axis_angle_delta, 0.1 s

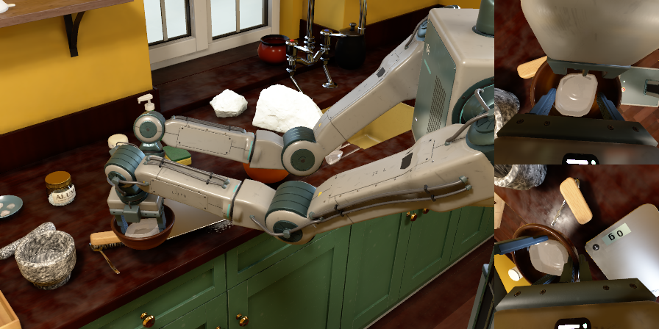R 735 -95 105, 0 33 -95, 0 -95 -33, 8. L 736 -26 108, 0 -25 -97, -100 0 0, 79. Camera 380 982 909, 10 -85 -52, -99 -11 -1

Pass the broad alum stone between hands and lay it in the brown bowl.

right position: 0.0 0.0 0.3; rotation: 0.99 -0.12 -0.09 0.9; gripper: 0.0
left position: -0.1 0.3 1.2; gripper: 8.0
